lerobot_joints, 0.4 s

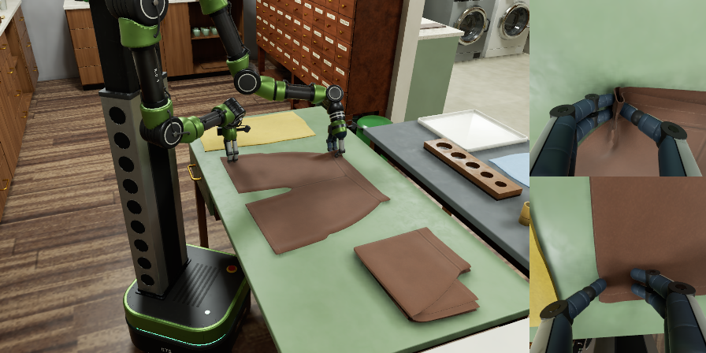R joints -73 -2 89 35 -65 117, 147 184 818, 0 0 -100, 60 -80 0, 33, tips 0 -24 144, 12 26 146, -12 26 146. L joints 22 13 70 40 -75 97, 546 340 814, 0 0 -100, 61 -80 -1, 5, tips 0 10 139, 12 -12 143, -12 -13 143. Torso joints 733. Base. Camera 772 -1277 1687, -27 81 -52, 95 31 0
{"right_j1.pos": -72.7, "right_j2.pos": -1.9, "right_j3.pos": 88.6, "right_j4.pos": 34.9, "right_j5.pos": -65.5, "right_j6.pos": 116.7, "right_grip.pos": 26, "right_thumb_x.pos": 0.0, "right_thumb_y.pos": -24.3, "right_thumb_z.pos": 144.3, "right_index_x.pos": 11.5, "right_index_y.pos": 25.9, "right_index_z.pos": 145.9, "right_middle_x.pos": -11.5, "right_middle_y.pos": 25.7, "right_middle_z.pos": 145.8, "left_j1.pos": 22.4, "left_j2.pos": 13.1, "left_j3.pos": 69.8, "left_j4.pos": 39.7, "left_j5.pos": -75.0, "left_j6.pos": 96.9, "left_grip.pos": 4, "left_thumb_x.pos": 0.0, "left_thumb_y.pos": 9.6, "left_thumb_z.pos": 139.4, "left_index_x.pos": 11.5, "left_index_y.pos": -12.5, "left_index_z.pos": 142.5, "left_middle_x.pos": -11.5, "left_middle_y.pos": -13.1, "left_middle_z.pos": 142.9, "t1.pos": 732.8, "forward.pos": 0.0, "left.pos": 0.0, "turn_left.pos": 0.0}

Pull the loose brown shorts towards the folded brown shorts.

{"right_j1.pos": -71.9, "right_j2.pos": -2.3, "right_j3.pos": 88.6, "right_j4.pos": 35.5, "right_j5.pos": -65.6, "right_j6.pos": 115.7, "right_grip.pos": 0, "right_thumb_x.pos": 0.0, "right_thumb_y.pos": -2.5, "right_thumb_z.pos": 137.1, "right_index_x.pos": 11.5, "right_index_y.pos": 6.0, "right_index_z.pos": 141.2, "right_middle_x.pos": -11.5, "right_middle_y.pos": 6.9, "right_middle_z.pos": 141.1, "left_j1.pos": 21.9, "left_j2.pos": 13.7, "left_j3.pos": 68.5, "left_j4.pos": 39.8, "left_j5.pos": -74.1, "left_j6.pos": 96.9, "left_grip.pos": 19, "left_thumb_x.pos": 0.0, "left_thumb_y.pos": 22.6, "left_thumb_z.pos": 145.9, "left_index_x.pos": 11.5, "left_index_y.pos": -19.9, "left_index_z.pos": 146.9, "left_middle_x.pos": -11.5, "left_middle_y.pos": -20.4, "left_middle_z.pos": 147.1, "t1.pos": 732.7, "forward.pos": 0.0, "left.pos": 0.0, "turn_left.pos": 0.0}
